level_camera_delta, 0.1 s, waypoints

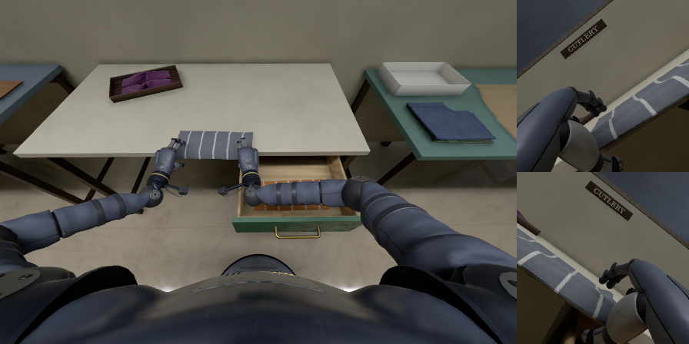R -66 565 457, -13 62 78, -10 -79 61, 72, tips 15 3 125, 23 90 126, 6 91 126, -10 40 66, -21 39 59. L -318 564 455, 9 62 78, -7 79 -61, 71, tips 15 -4 125, 24 -90 126, 6 -90 125, -10 -41 66, -22 -39 59. Base. Head 0 57. Camera 1403, 0 84 54, 100 0 0

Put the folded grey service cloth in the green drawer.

R498500512500500500499t500501500i500500500m500500500r500500500l501500499 L500498512500500500501t500500500i500500500m500500500r500500500l501500500 B500500500 E502499
